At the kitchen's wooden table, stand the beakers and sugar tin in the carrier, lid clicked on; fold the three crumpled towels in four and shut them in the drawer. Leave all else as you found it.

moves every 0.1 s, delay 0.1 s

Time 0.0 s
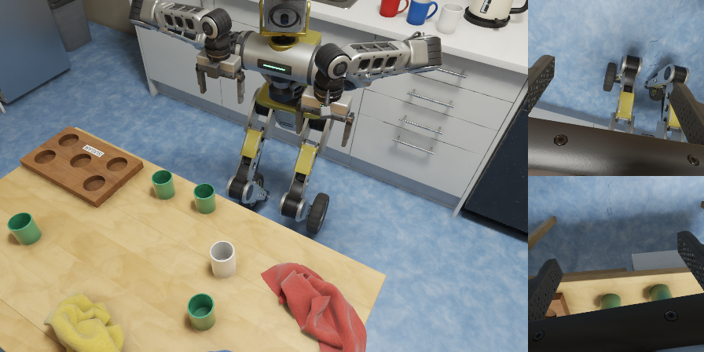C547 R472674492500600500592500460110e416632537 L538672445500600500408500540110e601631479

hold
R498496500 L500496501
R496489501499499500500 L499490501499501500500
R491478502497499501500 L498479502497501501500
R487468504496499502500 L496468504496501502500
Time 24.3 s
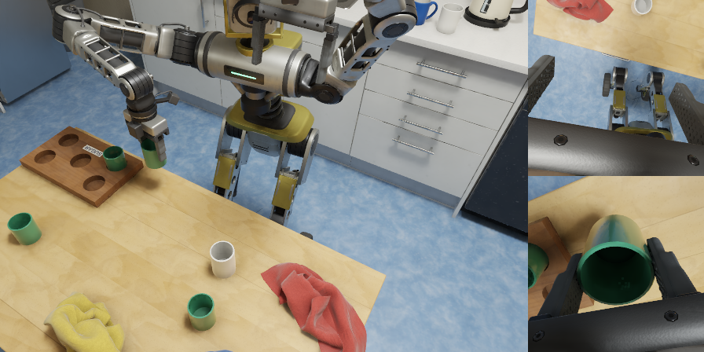C547 R426688449500600500578500437058e378624498 L511596400490598482412500548110e563588442

R461497520501509501500
R461499520501508500500
R460500521500508500500
R460500521500509501500
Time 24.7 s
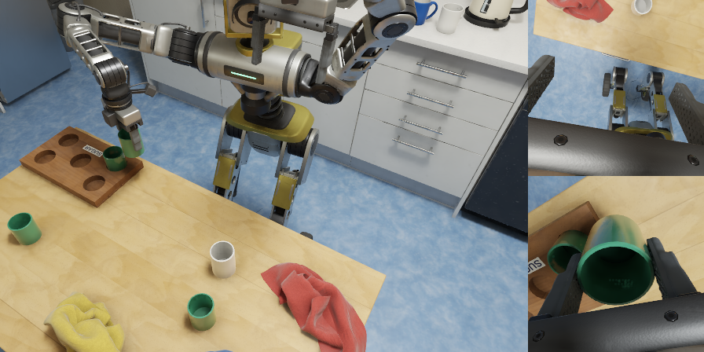C547 R407687459500600500568500426058e371633522 L511596400490598482412500548110e563588442

R461499520500509501500
R460499520500508501500
R460500520500508500500
R460500520501509500500
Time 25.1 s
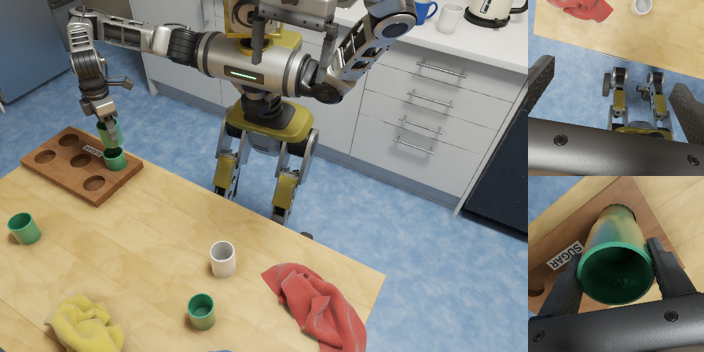C547 R392687468500600500559500419058e371641534 L511596401490598482412500548110e563588442

R460499520501509501500
R460500521500509501500
R460502520500509501500
R460503520500508501500
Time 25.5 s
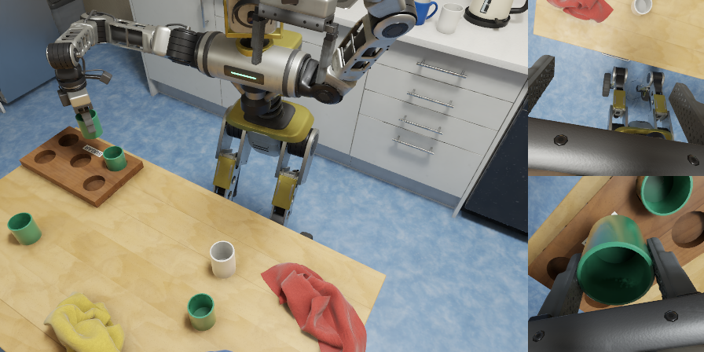C547 R375688477500600500547500412058e373649546 L511596401490598482412500548110e563588442

R460505519500508501500
R461506519500508500500e505511509
R462507518501508500500e504510507
R466509516501507501500e503508505
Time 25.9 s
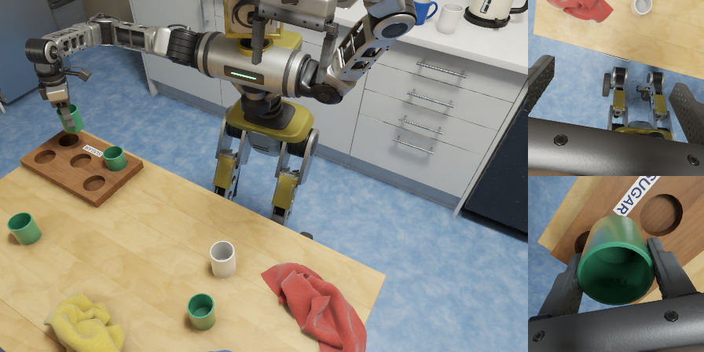C547 R358690486500600500536500407058e376655553 L511596401490598482412500548110e563588442

R471511513500506501500
R480515509500504501500
R488517505
R495517502
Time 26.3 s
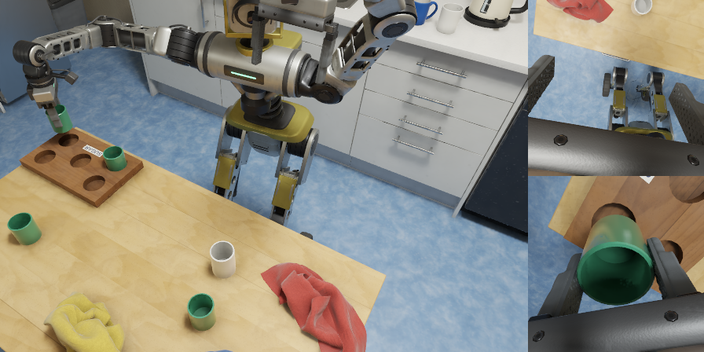C547 R347696491500600501529501404058e377658555 L511596401490598482412500547110e563588442

R498516501
R500513500
R500509500
hold
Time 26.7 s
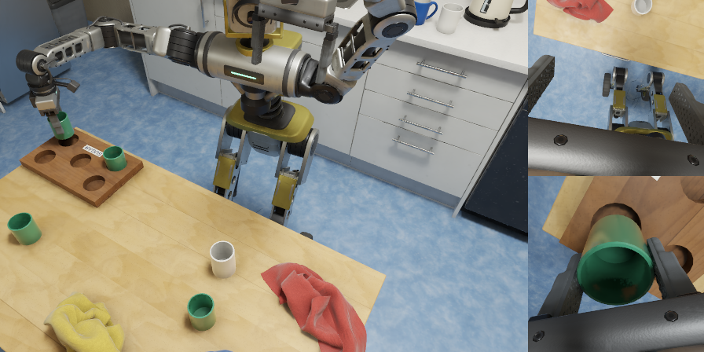C547 R346702492499600501529501404058e377658556 L511596401490598482412500547110e563588442

R500501500
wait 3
R501501500
R502503500
R503504500
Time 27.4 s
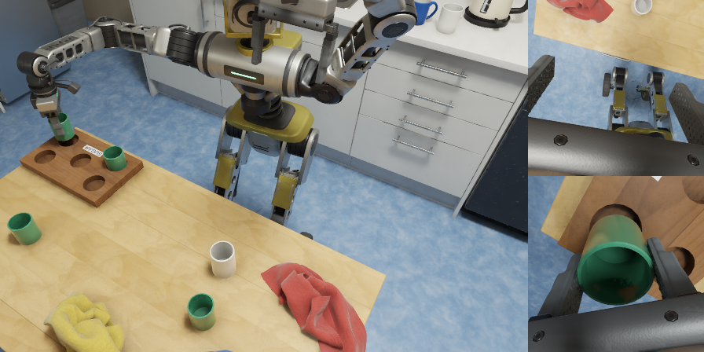C547 R346703492499600501529501404058e378658556 L511596401490598482412500547110e563588442

R502504500
R501504500
R500504500
R500504500
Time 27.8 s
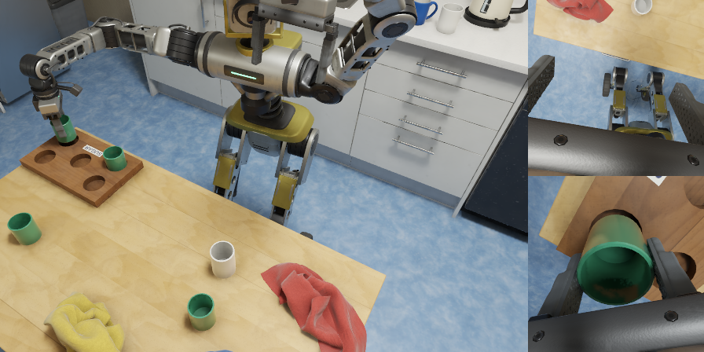C547 R347705492499600500529501404058e378659556 L511596401490598482412500547110e563588442

R500504500
R500504500
R500504500
R500504500
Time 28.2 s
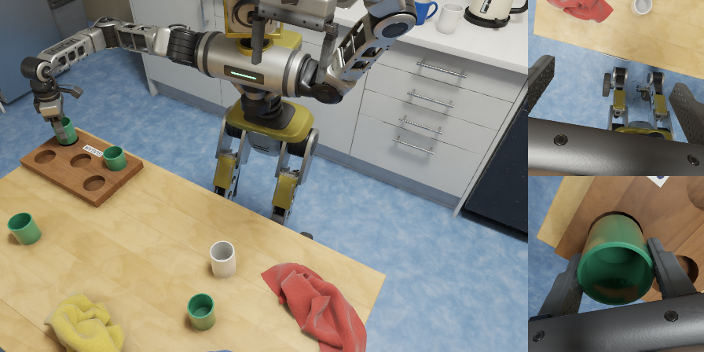C547 R347708492499600501529501404058e378659557 L511596401490598482412500548110e563588442

R500504500
R500503500
R500503500
R500504500
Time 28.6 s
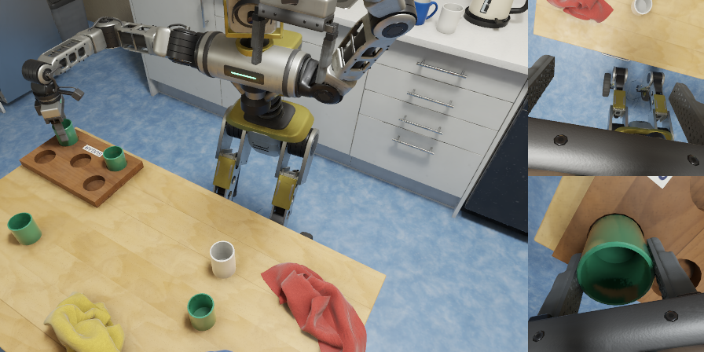C547 R347709492499600501529501404058e378659557 L511596401490598482412500548110e563588442

R500504500
R500504500
R500504500
R500504500
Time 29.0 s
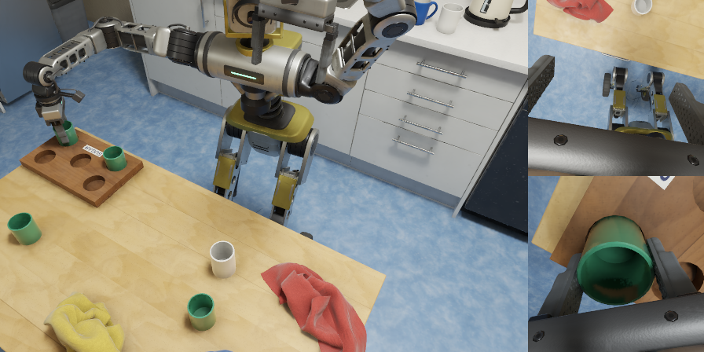C547 R347711492499600501529501404058e378659557 L511596401490598482412500547110e563588442

R500504500
R500504500
R500504500
R500504500
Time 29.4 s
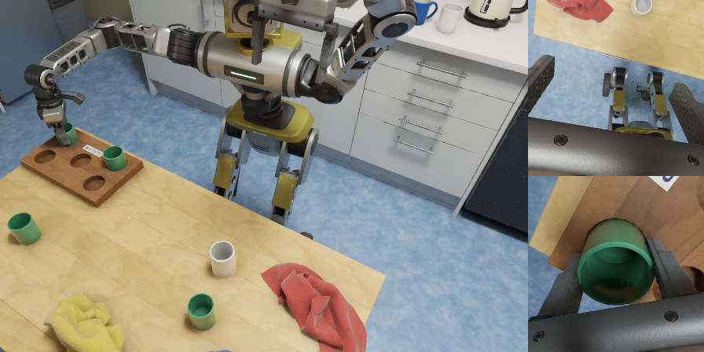C547 R347713492499600501529501404058e378659557 L511596401490598482412500547110e563588442

R500505500
R500500500
hold
hold
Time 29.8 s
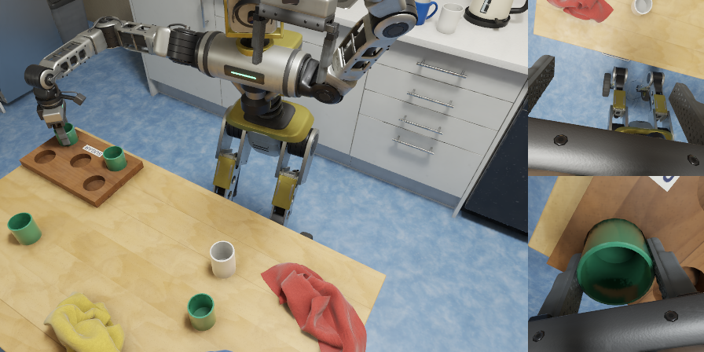C547 R347713492499600501529501404058e378658557 L511596401490598482412500547110e563588442

hold
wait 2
R500500500500500500530
hold
hold
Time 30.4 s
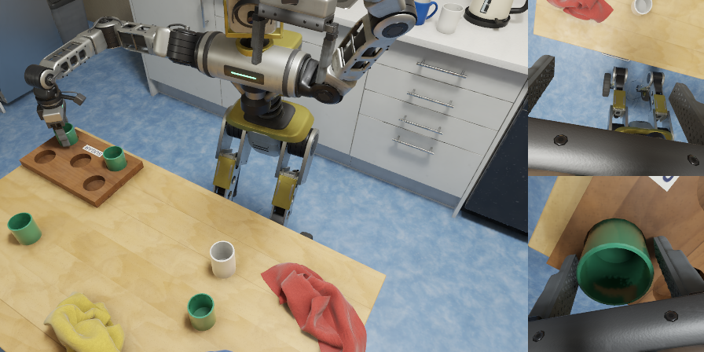C547 R347713492499600500529501404088e378658557 L511596401490598482412500547110e563588442

hold
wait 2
R500495500
R501488500
R501481500
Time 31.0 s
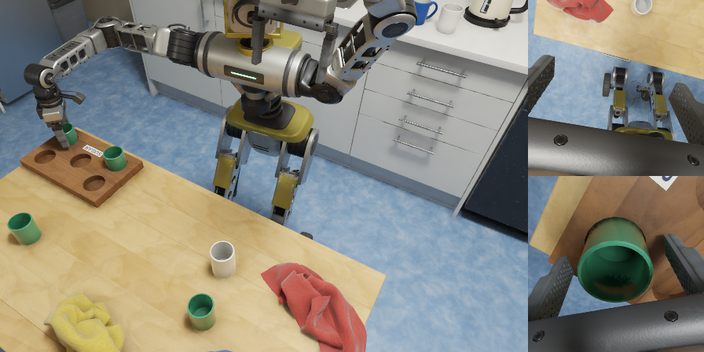C547 R347711492499600501529501404088e378658557 L511596401490598482412500548110e563588442

R500477498
R501473495
R503470492500499499500
R505470486500497499500
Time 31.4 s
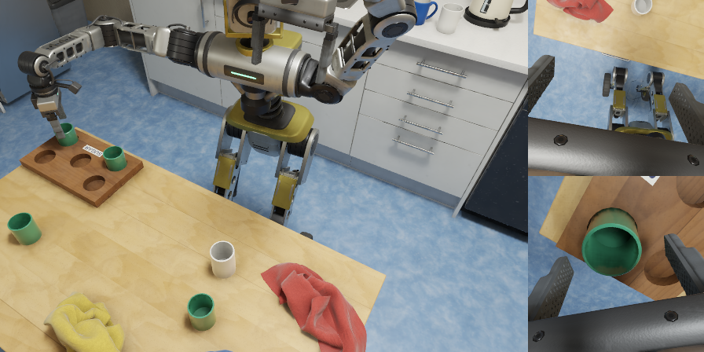C547 R347701490499600500529500404088e377657556 L511596401490598482412500547110e563588442

R507473480500494499500
R509479474500493499500
R511485471500492500500
R513491468500491500500
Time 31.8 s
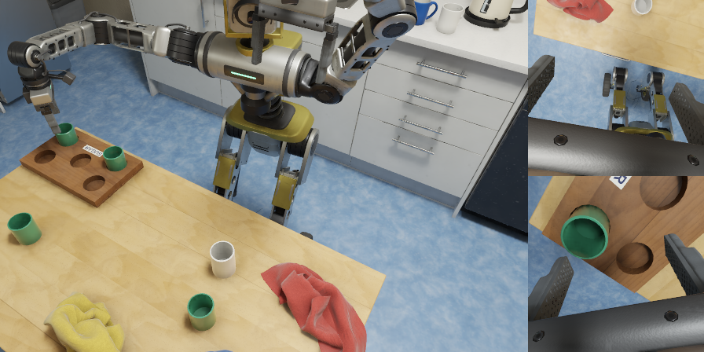C547 R351690481500600500537500407088e374651549 L511596401490598482412500547110e563588442

R514495466500491500500
R514497465499490500500
R515499465499490500500e497480473
R515500464500490500500e498481470
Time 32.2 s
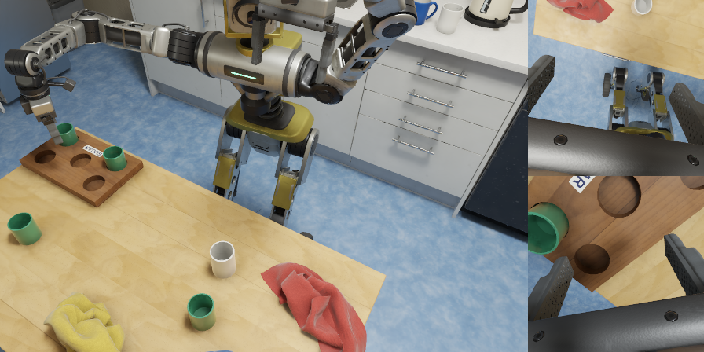C547 R357688466500600500551500414088e371644537 L511596401490598482412500547110e563588442

R515498464500491500500e499485467
R515500466500491499500e501487470
R514499468499490500500
R512499471499491500500
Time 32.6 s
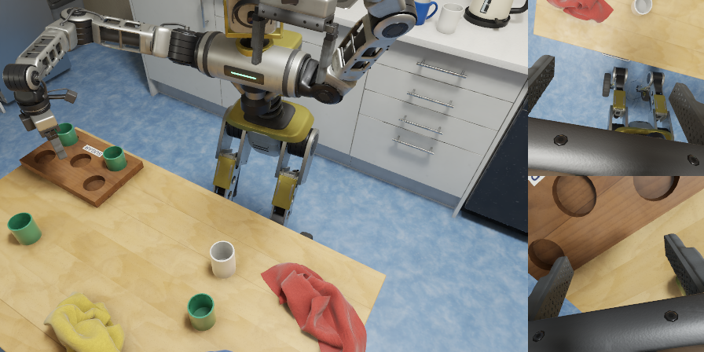C547 R363688450501600501562500422088e370637523 L511596400490598482412500547110e563588442

R510500476500493500500
R508500482500496500500
R506499486499498500500
R503500493
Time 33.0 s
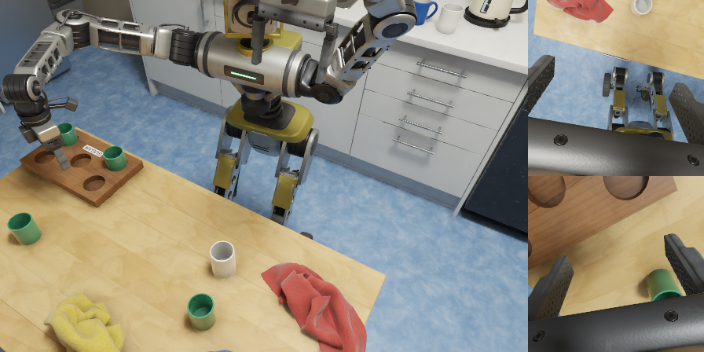C547 R367687440501600500569500428088e371634512 L511596401490598482412500547110e563588442

R501500498500499500500
hold
hold
B501500500
B509500500
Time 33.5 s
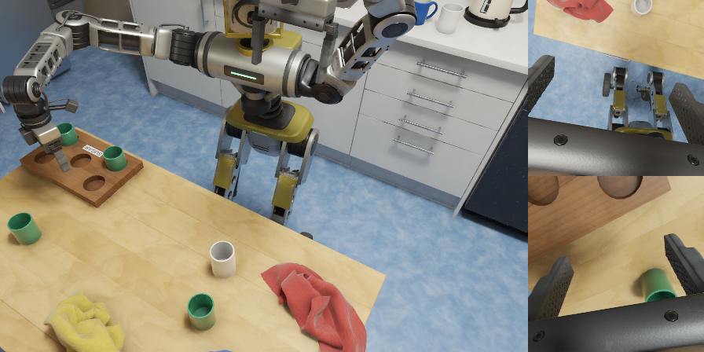C547 R367687439501600500570500429088e372633511 L511596401490598482412500548110e563588442

B524500500
B539500500
B549500500
R499501499 B552500500
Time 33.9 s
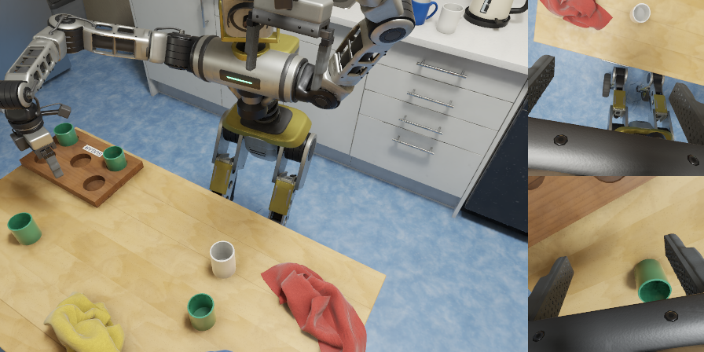C547 R362687428501600500570500429088e366634498 L506596390490598482412500547110e557588429

B549500500
B538500500
B523500500
hold
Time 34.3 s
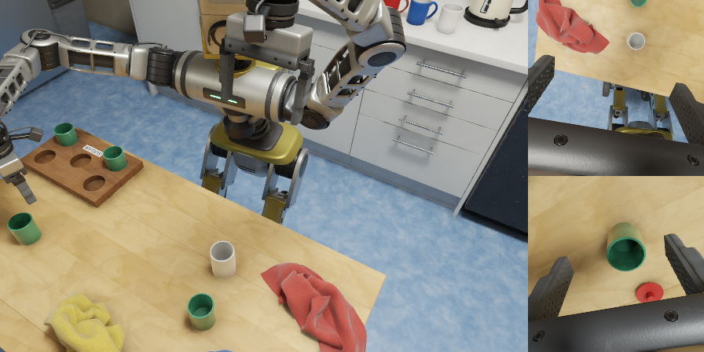C547 R354688410501600500570500429088e359634482 L498596371490598482412500547110e550588413

hold
hold
hold
hold
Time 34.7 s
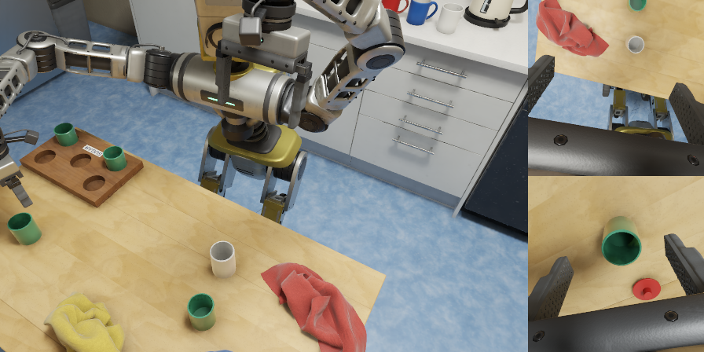C547 R354687410501600500570500429088e359633482 L499596372490598482412500548110e550588413

hold
hold
R497506497
R495512494500501500500
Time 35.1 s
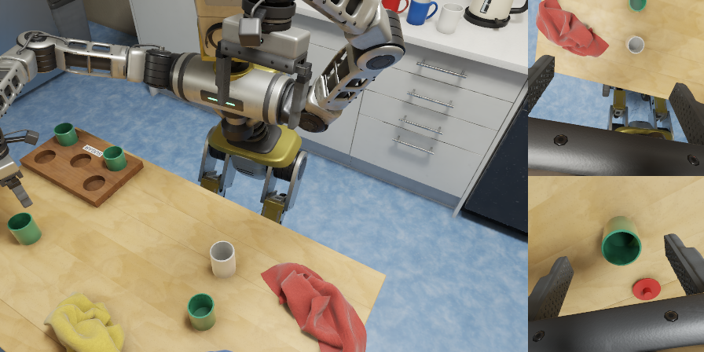C547 R354688410501600500570500429088e359634482 L498596371490598482412500548110e550588413

R493517493500502500500
R492520492500503501500
R491523491500503501500
R492525491500502500500
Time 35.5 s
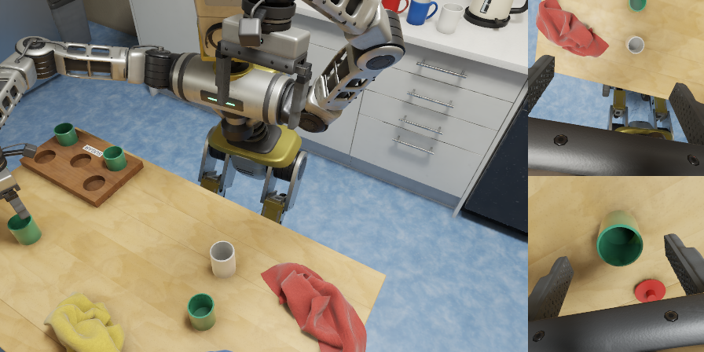C547 R350697406500600500567500426088e359636477 L498596371490598482412500547110e550588413

R494526493
R496527496499501500500
R498526498
R499524499
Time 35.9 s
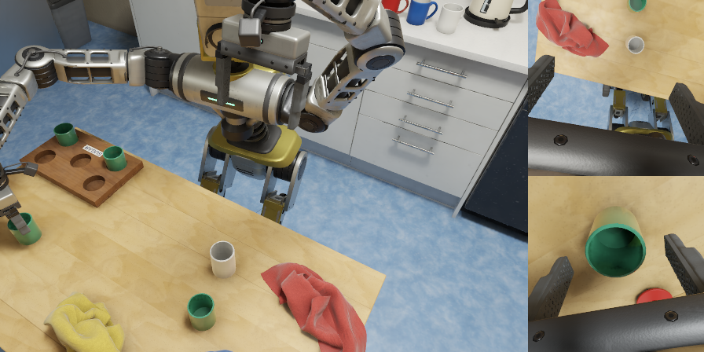C547 R349707404500600500566500425088e359640475 L498596371490598482412500547110e550588413

R500520500
R500516500
R500509500
hold
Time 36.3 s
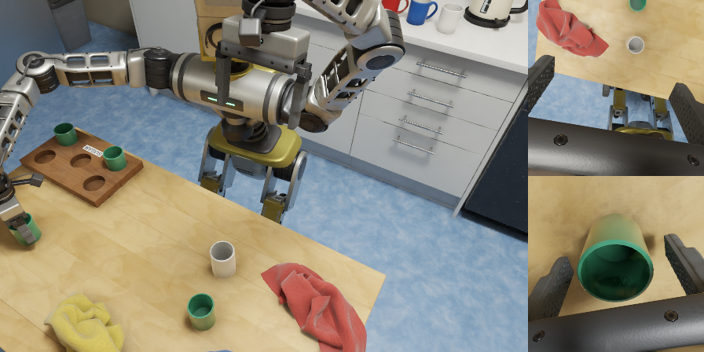C547 R348715404500600500566500425088e359643474 L498596371490598482412500547110e550588413

hold
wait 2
R500500500500500500495
hold
R500500500500500500495
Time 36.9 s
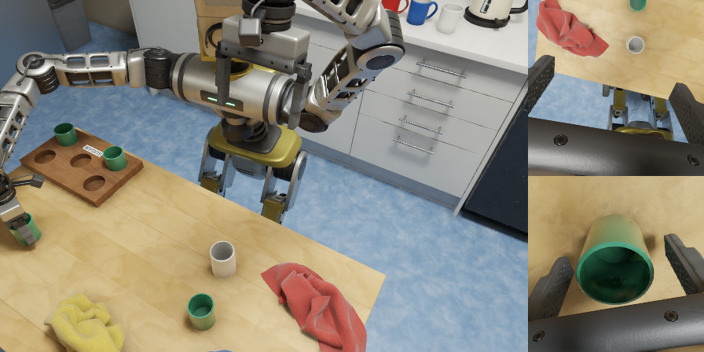C547 R348716404500600500566500425083e359644473 L498596371490598482412500547110e550588413

R500500500500500500495
R500500500500500500495
R500500500500500500495
R500500500500500500495
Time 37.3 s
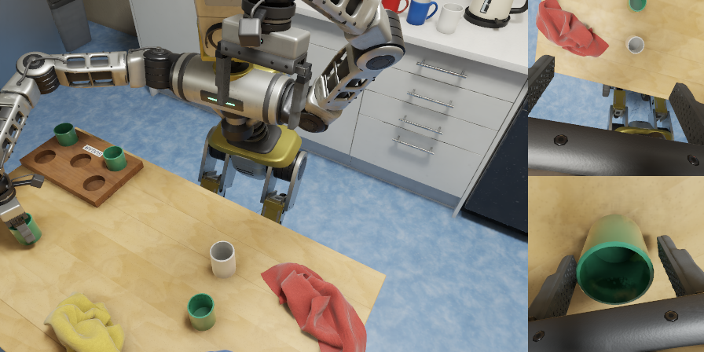C547 R348716404500600500566500425073e359644473 L498596371490598482412500547110e550588413

R500500500500500500495
R500500500500500500495
R500500500500500500495
R500500500500500500495
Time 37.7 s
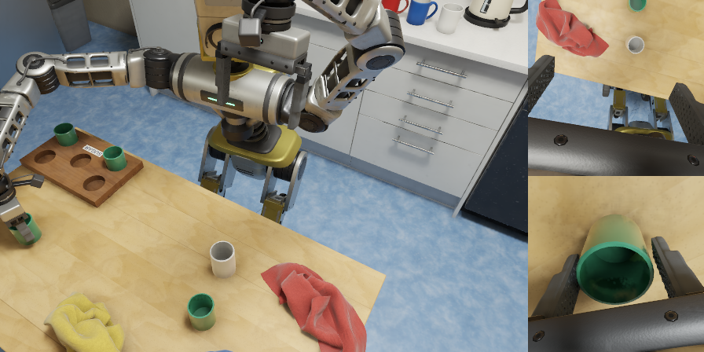C547 R348716404500600500566500425063e359644473 L498596371490598482412500548110e550588413

R500500500500500500495
R500500500500500500495
R500500500500500500495
hold
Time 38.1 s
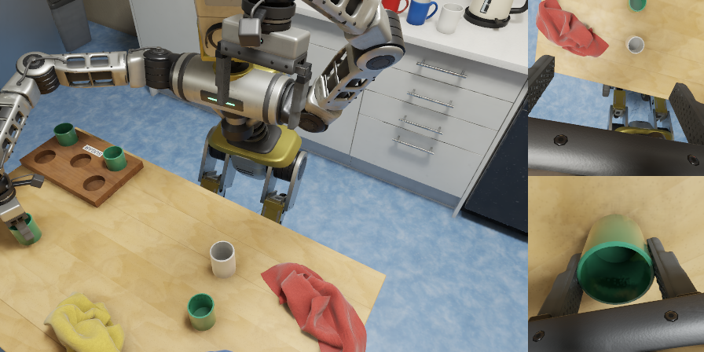C547 R348716404500600500566500425057e359644473 L498596371490598482412500547110e550588413

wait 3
R500494500
R500487501e500493501
R499482503e500490504
R498480508
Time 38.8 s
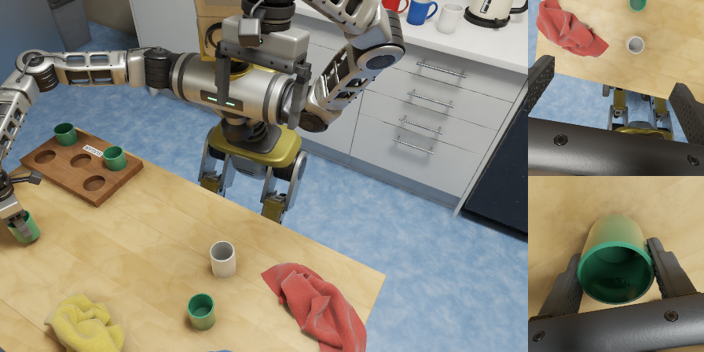C547 R348711405500600500566500425057e359641475 L498596371490598482412500547110e550588413

R497481515501503500500
R495482522500507500500
R494486531500509500500
R493489536500509500500
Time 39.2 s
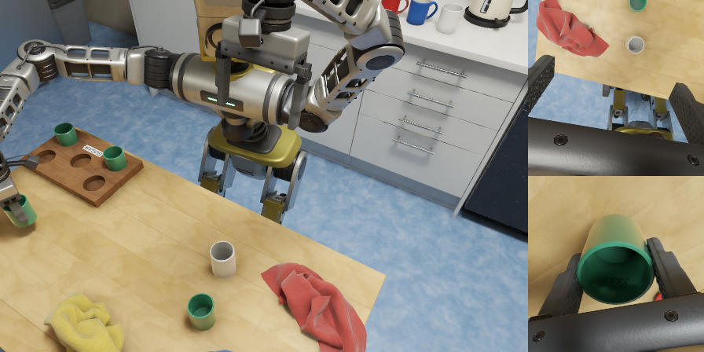C547 R346703414500600500560500420057e357640485 L498596371490598482412500548110e550588413

R492491539501510500500
R491492540501510500500
R491494540500510500500
R492496540500510500500
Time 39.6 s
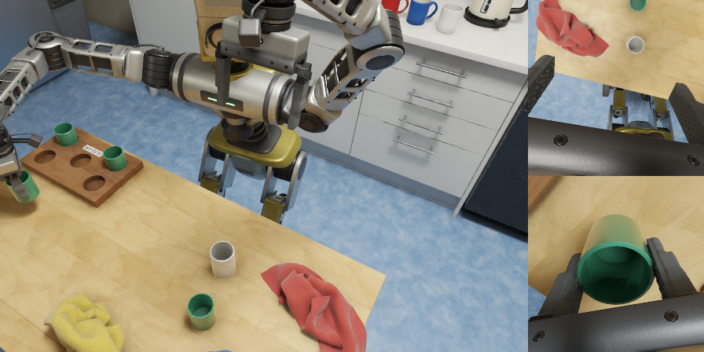C547 R343700429500600500549500413057e357642498 L498596371490598482412500548110e550588413

R492498541501510500500
R491500541501510500500
R491503541501510500500
R492504540500509500500
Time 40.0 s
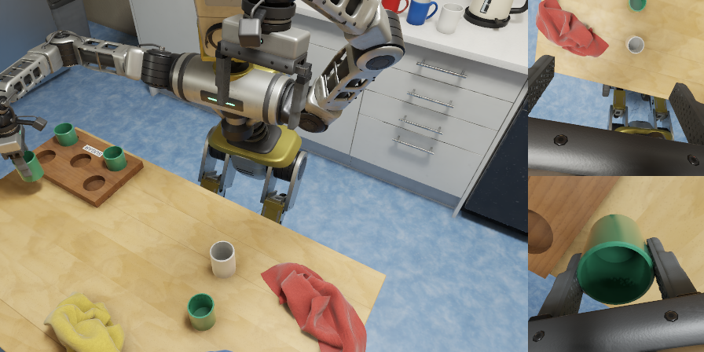C547 R340700450500600500533500406057e361651518 L498596371490598482412500548110e550588413

R492505539500509500500
R492505537500509500500e514521526
R493504533501508500500e513519521
R495503527501507499500
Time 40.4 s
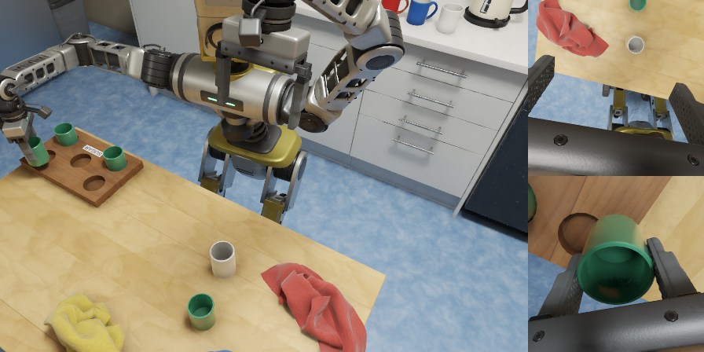C547 R337702464500600500521500402057e366658528 L498596371490598482412500548110e550588413

R496503521501505500500
R496502515500503500500
R498501508
hold
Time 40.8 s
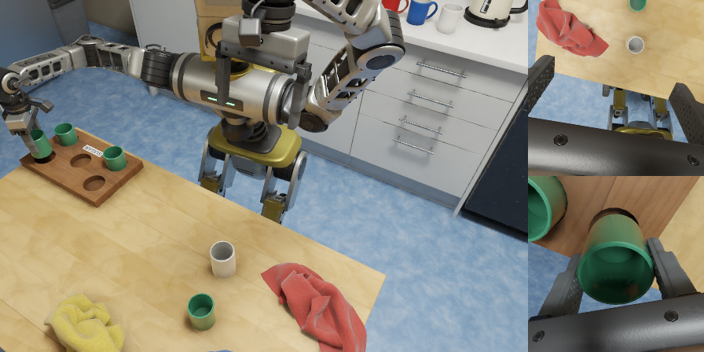C547 R335703473500600500515500401057e370663534 L498596371490598482412500547110e550588413

hold
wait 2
R500502499
R500504499
R500504499
